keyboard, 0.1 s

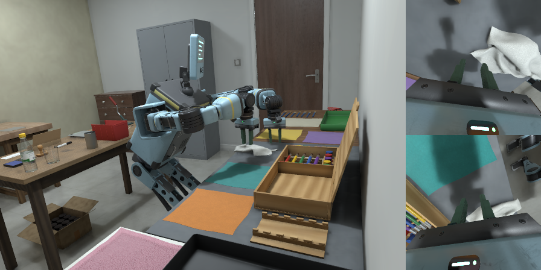R 184 395 1320, -1 100 0, -73 0 68, 30. L 351 437 1442, 1 100 0, -98 1 21, 36. Base. Camera 495, -2 25 97, 100 9 0

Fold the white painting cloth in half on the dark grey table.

R> s2 q1 L> f1 s2
